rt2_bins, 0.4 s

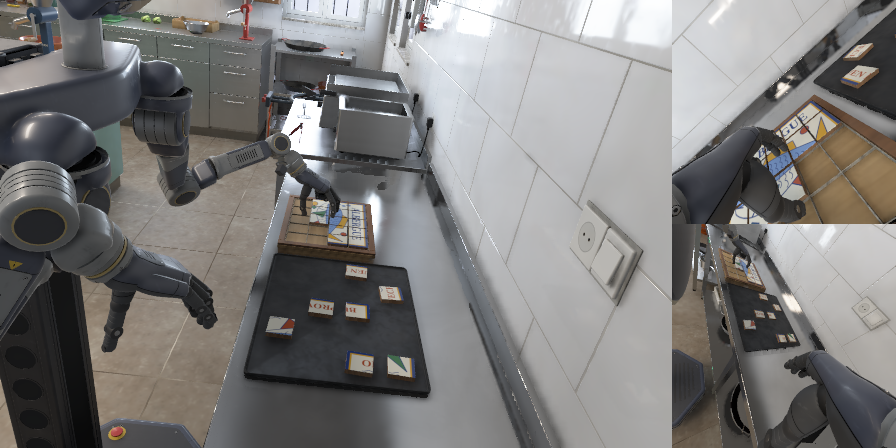R 243 -317 274, 0 0 -100, 74 67 0, 96, tips 15 -12 123, 21 106 124, 4 106 125, -13 107 122, -28 104 102. L 440 529 58, 15 0 -99, -98 8 -15, 72, tips 15 -3 124, 24 -90 125, 7 -90 126, -10 -41 60, -22 -40 56. Base. Camera 435 -831 715, 4 89 -45, 99 2 12

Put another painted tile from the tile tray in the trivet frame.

0 128 128 128 128 128 128 0 128 128 128 128 128 128 128 128 128 128 128 128 128 128 128 120 57 136 129 133 74 63 128 128 128 128 128 128 128 128 128 128 128 131 128 128 129 128 128 128
